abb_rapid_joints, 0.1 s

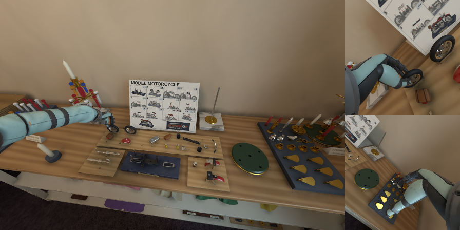R joints -18 90 56 114 123 -101 52, 377 -456 1149, 0 0 -100, 100 0 0, 81, tips 13 -10 103, 18 89 104, 3 90 105. L joints 73 72 -90 71 95 -31 28, 611 431 856, 0 0 -100, -100 3 0, 12, tips 13 -26 104, 20 -51 105, 5 -49 106. Torso joints 244. Base. Head 6 34. Camera 146 9 1378, 74 9 -66, 11 -99 -1
T_ROB_R: MoveAbsJ [-18.2,90.2,56.4,114.0,123.4,-100.8,51.9], vmax, fine, tool0;
T_ROB_R: g_MoveTo 80.6;
T_ROB_R: Set_thumb [12.6,-10.3,103.3];
T_ROB_R: Set_index [17.8,89.0,104.3];
T_ROB_R: Set_middle [3.4,89.6,105.3];
T_ROB_L: MoveAbsJ [73.0,72.2,-89.8,71.3,95.3,-30.9,28.2], vmax, fine, tool0;
T_ROB_L: g_MoveTo 12.1;
T_ROB_L: Set_thumb [12.7,-25.5,104.4];
T_ROB_L: Set_index [20.4,-50.9,105.1];
T_ROB_L: Set_middle [5.4,-49.5,105.7];
Set_torso [244.4];
Set_base [0.0,0.0,0.0];
Set_head [6.3,34.3];

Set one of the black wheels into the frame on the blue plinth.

T_ROB_L: g_MoveTo 11.1;
T_ROB_L: Set_thumb [12.7,-24.5,104.3];
T_ROB_L: Set_index [20.4,-46.0,105.2];
T_ROB_L: Set_middle [5.3,-50.8,105.4];
Set_base [0.0,0.1,0.0];
